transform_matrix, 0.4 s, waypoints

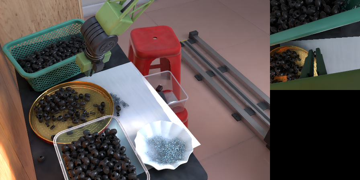R 1030 -445 44, 11 -41 -91, -98 -22 -2, 9. Camera 1217 352 727, -31 -65 -69, -90 43 0
matrix: 0.193 -0.975 0.108 1.030 -0.886 -0.221 -0.408 -0.445 0.422 -0.017 -0.907 0.044; gripper: 0.009

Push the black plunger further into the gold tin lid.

matrix: 0.193 -0.975 0.109 1.036 -0.886 -0.221 -0.408 -0.385 0.422 -0.018 -0.906 0.047
